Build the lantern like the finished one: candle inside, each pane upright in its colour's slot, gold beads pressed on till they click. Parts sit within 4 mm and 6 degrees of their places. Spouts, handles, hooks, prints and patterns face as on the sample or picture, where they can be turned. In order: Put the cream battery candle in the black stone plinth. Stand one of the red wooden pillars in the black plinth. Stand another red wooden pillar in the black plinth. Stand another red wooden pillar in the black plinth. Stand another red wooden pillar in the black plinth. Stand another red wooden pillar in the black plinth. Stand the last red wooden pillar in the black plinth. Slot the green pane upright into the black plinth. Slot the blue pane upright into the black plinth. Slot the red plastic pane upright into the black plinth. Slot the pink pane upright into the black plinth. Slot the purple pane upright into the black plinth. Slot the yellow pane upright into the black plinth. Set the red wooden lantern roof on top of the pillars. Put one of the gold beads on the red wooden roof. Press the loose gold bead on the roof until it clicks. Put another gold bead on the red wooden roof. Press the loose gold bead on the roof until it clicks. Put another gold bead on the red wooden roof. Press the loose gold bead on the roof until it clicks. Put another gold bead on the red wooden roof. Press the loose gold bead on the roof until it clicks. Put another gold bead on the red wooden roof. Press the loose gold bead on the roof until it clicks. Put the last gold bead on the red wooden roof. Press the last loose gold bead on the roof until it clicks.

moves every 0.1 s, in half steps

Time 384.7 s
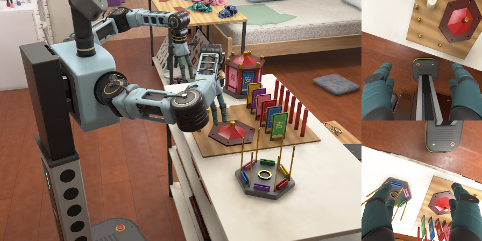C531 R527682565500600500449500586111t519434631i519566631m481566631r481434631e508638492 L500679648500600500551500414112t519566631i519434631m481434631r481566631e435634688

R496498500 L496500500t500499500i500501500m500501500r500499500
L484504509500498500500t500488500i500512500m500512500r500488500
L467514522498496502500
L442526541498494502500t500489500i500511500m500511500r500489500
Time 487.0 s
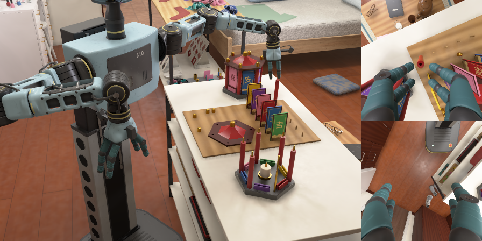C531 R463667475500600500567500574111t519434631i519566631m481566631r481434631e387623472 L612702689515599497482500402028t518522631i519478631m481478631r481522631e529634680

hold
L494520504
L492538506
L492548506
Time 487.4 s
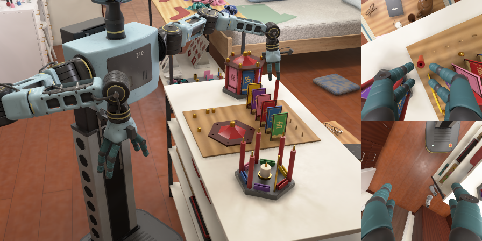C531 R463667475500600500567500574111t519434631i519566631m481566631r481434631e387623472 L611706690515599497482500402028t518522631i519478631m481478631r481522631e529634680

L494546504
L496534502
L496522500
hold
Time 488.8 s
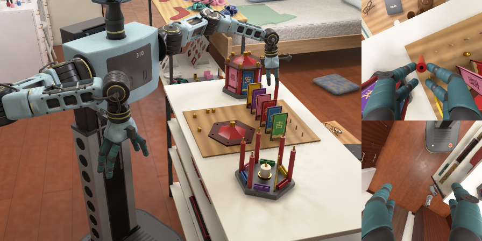C531 R463667475500600500567500574111t519434631i519566631m481566631r481434631e387623472 L611712690515599497482500402015t518515631i519484631m481486631r481514631e530635679

Lt500501500i500499500m500505500r500495500
Lm500505500
Li500499500m500505500r500495500
Lm500505500r500495500
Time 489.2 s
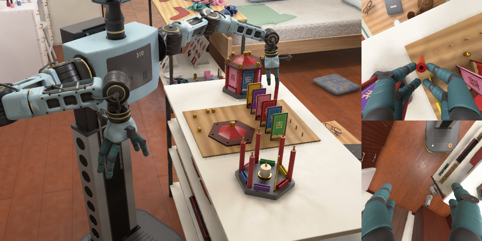C531 R463667475500600500567500574111t519434631i519566631m481566631r481434631e387623472 L611712690515599497482500402017t518516631i519483631m481492631r481509631e530635679

Lm500504500
Lt500498499i500504499m500504498r500497498
Lt500491497i500514495m500513493r500488494
Lt500496501i500504501m500502500r500497500
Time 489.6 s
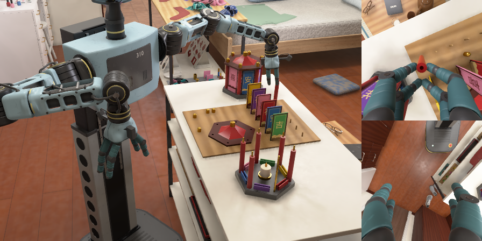C531 R463667475500600500567500574111t519434631i519566631m481566631r481434631e387623472 L611712690515599497482500402012t518514630i519485630m481495630r481507630e530635679

Lt500499500i500503500m500504499r500496499
Lt500494497i500512495m500513494r500487494
L496494500t500488493i500521489m500522487r500479487
L498474500t500486493i500523488m500523486r500477486e492502506
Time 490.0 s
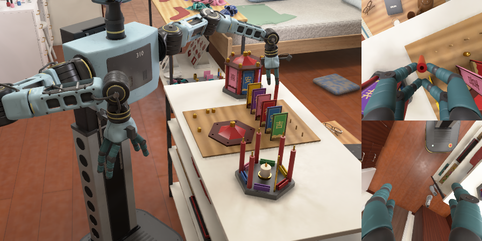C531 R463667475500600500567500574111t519434631i519566631m481566631r481434631e387623472 L611712690515599497482500402011t518514630i519486630m481495631r481506631e530635679

L498444500t500486494m500523486r500477486e485498513
L496408498m500523486e479496515
L494380492
L490372468500502500500
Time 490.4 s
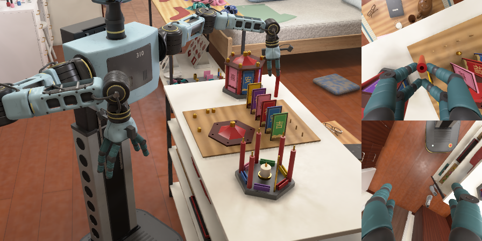C531 R463667475500600500567500574111t519434631i519566631m481566631r481434631e387623472 L611698689516599497482500402011t518513630i519487630m481495631r481505630e527634681

L485374443
L480392413
L475412389500504500500
L470436371e488498507
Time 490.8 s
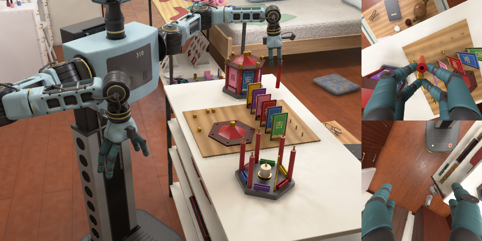C531 R463667475500600500567500574111t519434631i519566631m481566631r481434631e387623472 L608681676516599497480500402011t518513630i519487630m481495631r481505630e523632683

L467454359500504500500
L467466353
L465474351498504502500
L465478349498504502500
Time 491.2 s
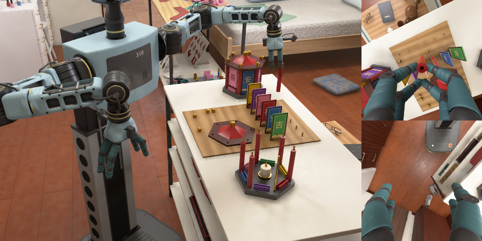C531 R463667475500600500567500574111t519434631i519566631m481566631r481434631e387623472 L604676653516599497479501402011t518513630i519487630m481495631r481505630e524632683

L465478349
L465478349498504500500
L465478351
L467478351498504500500
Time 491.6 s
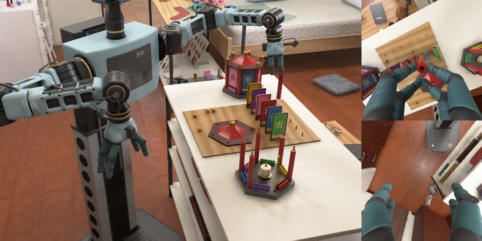C531 R463667475500600500567500574111t519434631i519566631m481566631r481434631e387623472 L599672630516599497477501403011t518513630i519487630m481495631r481505630e530631679

L467480351
L467478351498504502500
L465478351
L465478353498504500500
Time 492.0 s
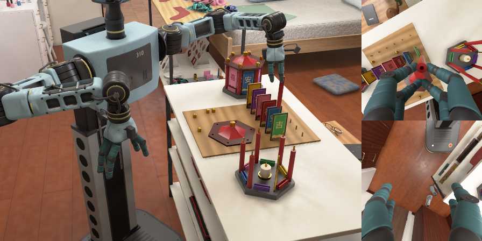C531 R463667475500600500567500574111t519434631i519566631m481566631r481434631e387623472 L594669606515599497476500403011t518513630i519487630m481495631r481505630e541633670

L467478353
Re502500500 L467478353500504500500e565502399
L467478353500504500500
L467476353
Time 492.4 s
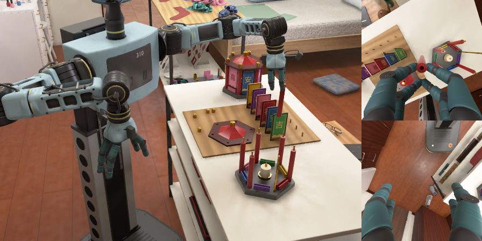C531 R463667475500600500567500574111t519434631i519566631m481566631r481434631e387623472 L589666583515599497474501404011t518513630i519487630m481495631r481505630e552633655

L467476353498504498500
L465476355498504498500
L465478355498504500500
L465478355
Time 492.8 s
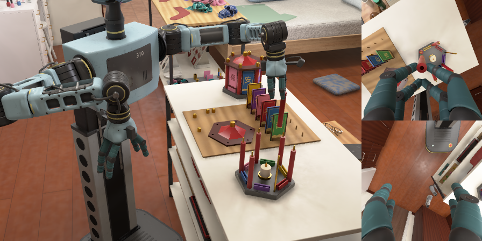C531 R463667475500600500567500574111t519434631i519566631m481566631r481434631e387623472 L585662559515599496472500404011t518513630i519487630m481495631r481505630e558632635

L467480355498504500500
L467486355
L469496359498504498500
L472510379
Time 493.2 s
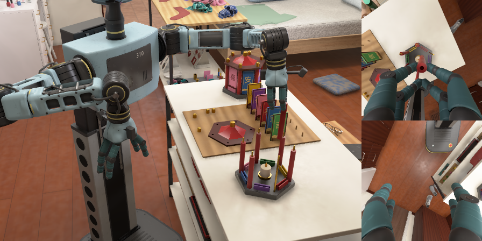C531 R463667475500600500567500574111t519434631i519566631m481566631r481434631e387623472 L580661536514599496470500405011t518513630i519487630m481495631r481505630e559630613

L477522403
L485528439
L492528468
L497522488
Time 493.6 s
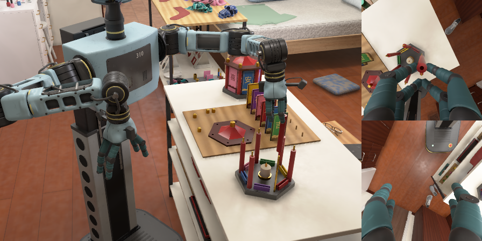C531 R463667475500600500567500574111t519434631i519566631m481566631r481434631e387623472 L578665526515599496470500405011t518513630i519487630m481495631r481505630e556630601

L500516500
hold
hold
hold
hold
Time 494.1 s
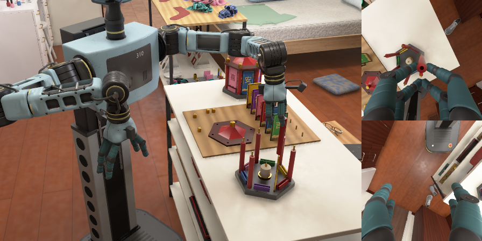C531 R463667475500600500567500574111t519434631i519566631m481566631r481434631e387623472 L578666525515599495470500405011t518513630i519487630m481495631r481505630e556631601

hold
hold
L500500504
L500500506
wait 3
L500500504
L500502504
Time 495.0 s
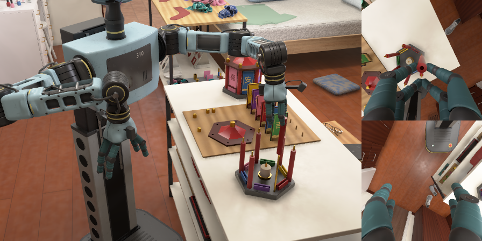C531 R463667475500600500567500574111t519434631i519566631m481566631r481434631e387623472 L578667526515599495470500405011t518513630i519487630m481495631r481505630e556631602

L502506506
L502508506
L500508506
L500508504
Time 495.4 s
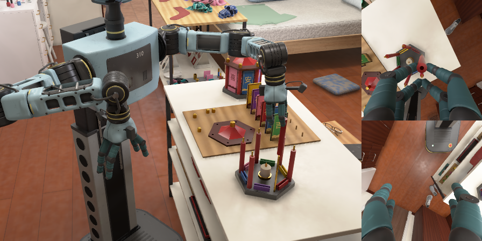C531 R463667475500600500567500574111t519434631i519566631m481566631r481434631e387623472 L578668526515599495470500405011t518513630i519487630m481495631r481505630e556632602

L498510502
L498512502
L498512502
L498512504
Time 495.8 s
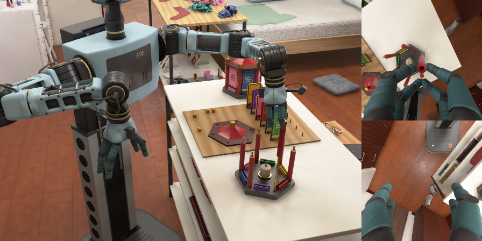C531 R463667475500600500567500574111t519434631i519566631m481566631r481434631e387623472 L578670526515599495470500405011t518513630i519487630m481495631r481505630e556633603

L500512504
hold
hold
hold
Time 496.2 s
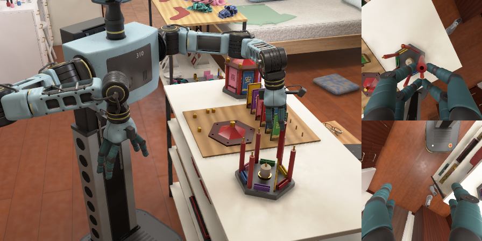C531 R463667475500600500567500574111t519434631i519566631m481566631r481434631e387623472 L579671526515599495470500405011t518513630i519487630m481495631r481505630e557633603

L498500502
hold
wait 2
L498518502
L498542502
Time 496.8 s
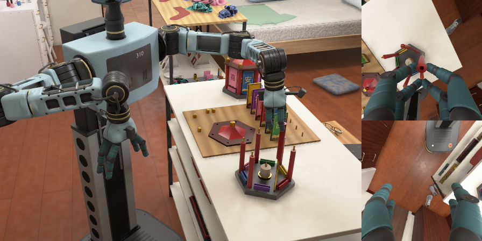C531 R463667475500600500567500574111t519434631i519566631m481566631r481434631e387623472 L578673526515599495470500405011t518513630i519487630m481495631r481505630e557634603

L500572502
L500596504
L500612504
L498620502
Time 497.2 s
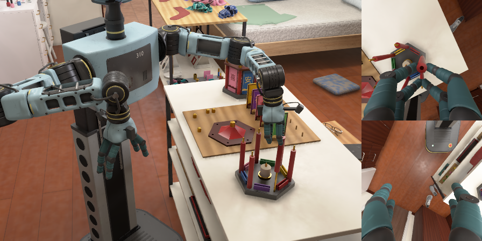C531 R463667475500600500567500574111t519434631i519566631m481566631r481434631e387623472 L578688526515599495470500405011t518514630i519487630m481495631r481505630e557639604

L498616502
L500606502
L500586504
L500564504
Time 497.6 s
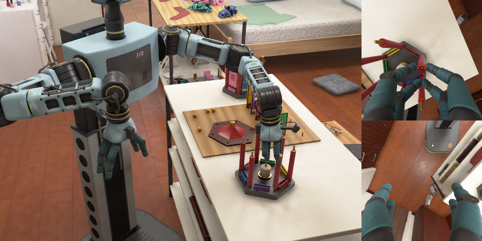C531 R463667475500600500567500574111t519434631i519566631m481566631r481434631e387623472 L578704526515599495470500405011t518514630i519487630m481495631r481505630e556646604

L500542504
L500526504
L500514504
hold
